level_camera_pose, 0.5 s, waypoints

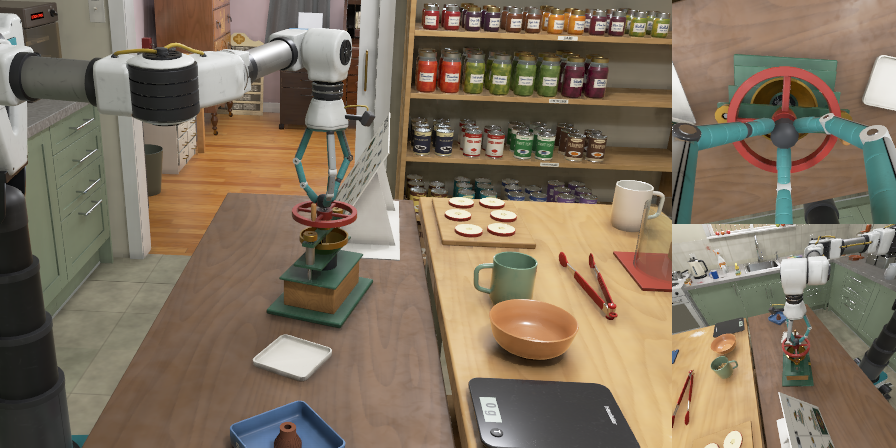R -9 474 1340, 0 100 0, -72 0 -69, 22, tips 0 -17 198, 15 9 199, -16 9 199. Base. Camera 700, 1 37 93, 100 -3 0
R498618585500600500428500431022t500500500i500500500m500500500 B500500500

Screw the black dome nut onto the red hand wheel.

R498620585500600500428500431007t500513496i481489492m519490493
